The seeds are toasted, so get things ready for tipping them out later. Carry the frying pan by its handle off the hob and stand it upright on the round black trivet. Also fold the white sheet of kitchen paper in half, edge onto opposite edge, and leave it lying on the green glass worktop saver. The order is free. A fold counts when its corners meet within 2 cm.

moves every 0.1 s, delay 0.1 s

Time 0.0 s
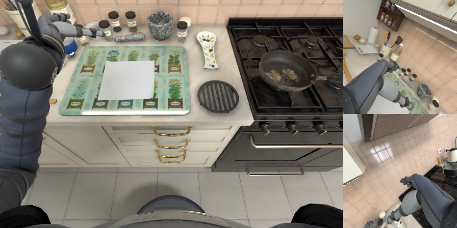C558 R566526368456544578582483555096t515488623i521606624m504606625r487607622l472604602e614571294 L445564357545539580586504449096t515512623i521394624m504394625r487393622l472396602e404611277

hold
Lm500502500
Li498500500m500519499r500511501l500502501
Li496500500m500544485r500542494l502524507
Li495500500m501556462r502564467l506554496
Lm502543456r503553448l507562468
Li498500500m502519467r502525453l504539454
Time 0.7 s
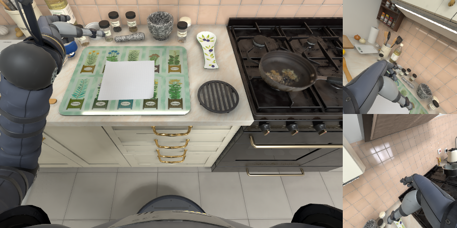C558 R566526368456544578582483555096t515488623i521606624m504606625r487607622l472604602e614571294 L445564357545539580586504449077t515512623i517395624m505446601r488448604l476435606e404611277

Lm501504486r501504475l502513462
Lm501501494l500499483
Lt500499500i499500500m500500496r500500497
L501506503500503503500
L502514507499507507500t500498501i500502501m500500498l501500499
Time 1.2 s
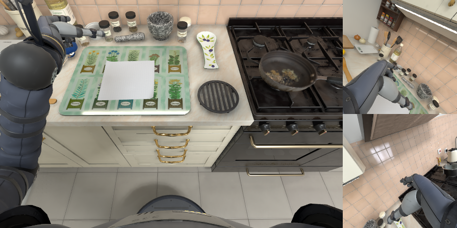C558 R566526368456544578582483555096t515488623i521606624m504606625r487607622l472604602e614571294 L445565358546540580586504449071t515511623i515395624m506456576r490460567l478461561e404611277

L503522510499510510500
L504526512499511512500t500498501i500501500
L505528513498512513500i500502501
L506528514498513513500t500498501i500502501e481491488
L506529514499513513500t500498501
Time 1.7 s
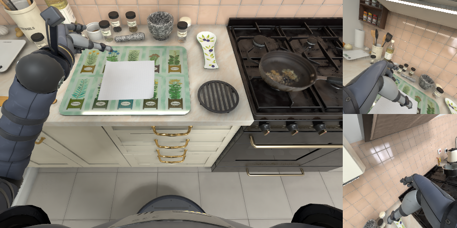C558 R566526368456544578582483555096t515488623i521606624m504606625r487607622l472604602e614571294 L447578363551552569572519433068t515509624i515397625m506456574r490460566l479461560e397610270

L505528514499513514500t500499500i500502500
L505528513498513514500t500496501i500503501l500500499
L505528513498513513500t500487502i500512502m500500498r500499498l500500498
L506528514499513513500t500498501i500499500m500500499r500499500l500500499
L506528514499513513500t500488502i500508502m500500498r500499498l500500499
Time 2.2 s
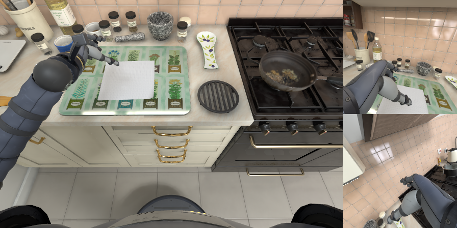C558 R566526368456544578582483555096t515488623i521606624m504606625r487607622l472604602e614571294 L450594370551566555547532418054t515501626i515407627m506456574r490460565l479461559e390605267

L506528514498513513500t500503498i500496498m500500501r500500501l500500501
L506527514498513513500t500495501i500506501m499500500r500500499l501500500
L506528513499513514500t500488501i500511501m500500497r500500497l500500498
L506528513499513513500t500502499i500493498m500500501r500500501l500500501
L505524511499511511500t500506498l500500501
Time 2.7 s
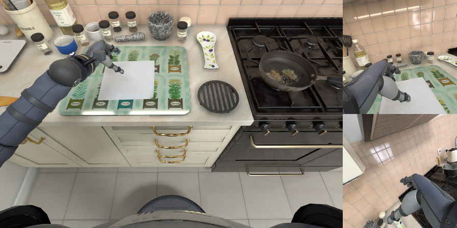C558 R566526368456544578582483555096t515488623i521606624m504606625r487607622l472604602e614571294 L454610377544580541517538409041t515493627i516417629m506456572r490460564l479461558e388599272

L504517509499508508500t500509498
L503510505499505505500t500504499
hold
Lt500501500i500494499
Lt500491501i500502500m500500499r500500499l500500499
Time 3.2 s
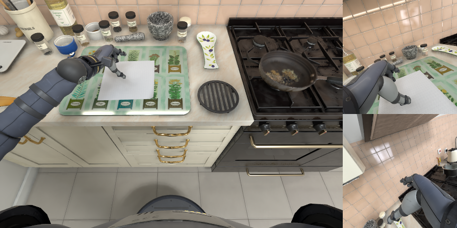C558 R566526368456544578582483555096t515488623i521606624m504606625r487607622l472604602e614571294 L455616380540585535503537407054t515501625i515407627m506456574r490460566l479461559e388596276

Lt500500499i500495498m500500499r500501500l501500500
Lt500501499i500497498m500500501r500501500
L500500500m500500501r500500501l500500501
L500502501499500501500t500502500r500499500e499497503
L501509503494499503500e503495510
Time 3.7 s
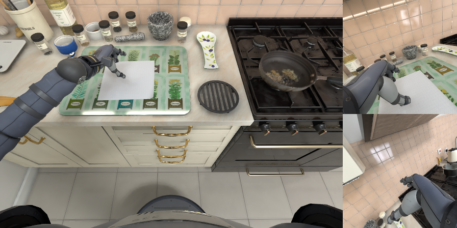C558 R566526368456544578582483555096t515488623i521606624m504606625r487607622l472604602e614571294 L455616380540585535503537407053t515500624i516408627m506457575r490460566l479461560e388596276

L501515506489498506500
L502520508485498508500t500492501i500499500m500500499r500500499l501500499
L503522509484498508500t501477500i500513501m500500497r500500497l501500497
L503522509484498508500t500501500i500495498m500500499r500501500l501500500
L502520507486499508500m500500501r500500501l500500501
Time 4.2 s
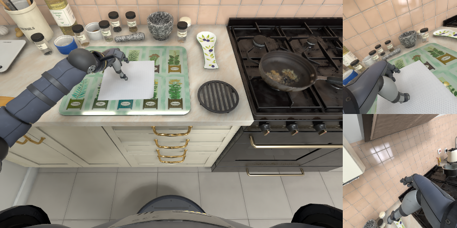C558 R566526368456544578582483555096t515488623i521606624m504606625r487607622l472604602e614571294 L456626383528595516503516401038t516488625i516414628m506456573r490460564l479461558e393594285

L501517505490499506500i499491497
L500514503494499504500
L500512501497500502500
L500513500
L500513499t499500500
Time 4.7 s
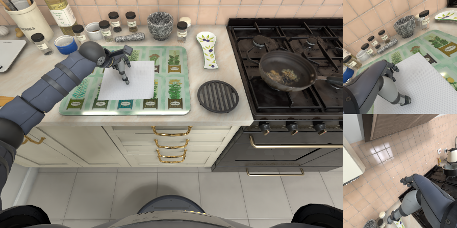C558 R566526368456544578582483555096t515488623i521606624m504606625r487607622l472604602e614571295 L456632385521598503503502400055t516501624i515405625m506456574r490460566l479461560e400593293

hold
hold
L499512498501499500500t499499500
hold
hold
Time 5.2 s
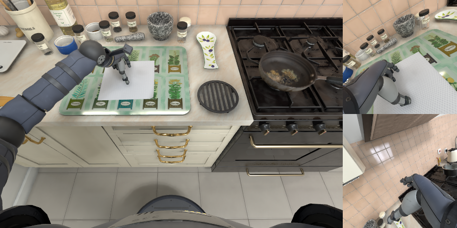C558 R566526368456544578582483555096t515488623i521606624m504606625r487607622l472604602e614571295 L456633385521598501503500400056t516501624i515405625m506456574r490460566l479461560e400593294

L500511487
L500510475t498499500
L500509468502501501500
L499508466t497503500e480503478
L500507465501501500500
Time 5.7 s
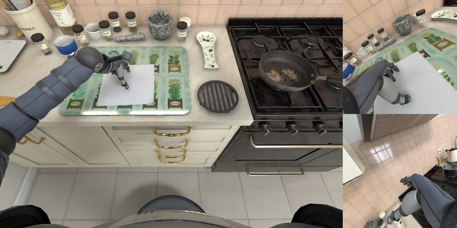C558 R566526368456544578582483555096t515488623i521606624m504606625r487607622l472604602e614571295 L456632376521598501502501400052t516497625i515405625m506456574r490460566l479461560e396594289

L500507466t497504499
L500506466501501500500t497504499
L500504466501502500500t497504499
L500503470t497504500
L500501477t498506500i501498500
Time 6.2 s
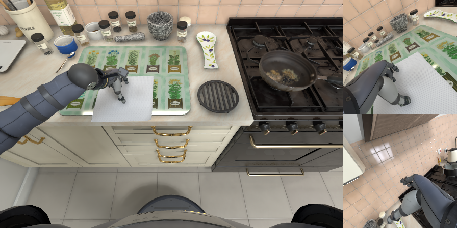C558 R566525368456544578582483555096t515488623i521606624m504606625r487607622l472604602e614570295 L456632359521598501501501400055t514501624i515405625m506456574r490460566l479461560e387593279

L500494485
L500487491502500499500i500498500
L500484491506501498500t501499500
L499486486509502497500t502495500i500502500
L499489481513502495500t502495501i500506501m500500499
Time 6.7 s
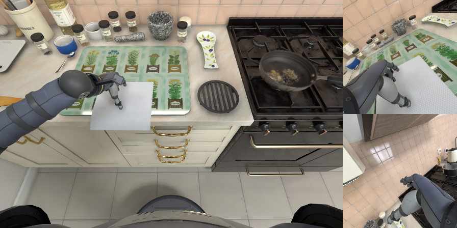C558 R566526368456544578582483555096t515488623i521606624m504606625r487607622l472604602e614570294 L456627352522597506500507400061t513505624i515403625m506456574r490460566l479461560e383592274

L499492478516502493500t502487502i501515501m500500497r500500497l500500498
L499494476517503493500t501497500i500503500m500500499r500500499l500501500
L499494475518503493500t500489500i500509500m500500499r500500498l500500498
L499494476518503493500t500503499i500497499m500500502r500500502l500500501
L500495476517503493500t500498500i500501500
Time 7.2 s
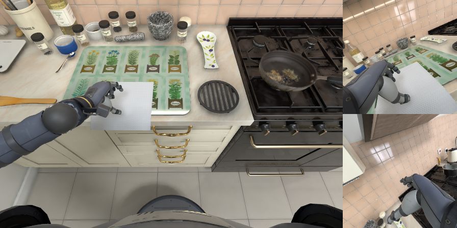C558 R566525368456544578582483555096t515488623i521606624m504606625r487607622l472604602e614570294 L456623341534588533498536407044t515494625i515414626m506456573r490460564l478461559e374589255

L500496477517503494500t500499500i500502500m500500501r500500501e497502459
L500498477518503494500t500489500i500511500m500500498r500500498l501500499e504510455
L501500478517503494500t500498500i500503500m500500501r499500500l501500500e514520448
L500502479516503495500t500498500i500502500m500500501r500500501e527530441
L499502483514501496500i500501500m500500501r500500501e536533443
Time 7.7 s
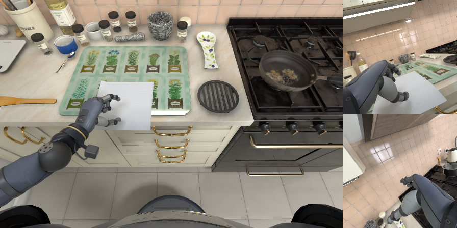C558 R566526368456544578582483555096t515488623i521606624m504606625r487607622l472604602e614571294 L456620330546569555498563422037t515489625i515420626m506457574r490460565l479461559e374593232

L499504486511501498500t500493499i500509499m500500498r500500499l500500499
L501503490510501498500t500500499i500500499m500500499r500500501l500500501
L499507489509500499500t500496500i499500500m500500501r500500501l500500501
L498510488509500500500t500498500i500498500m500500501r500500501l500500501
L499512486509500500500
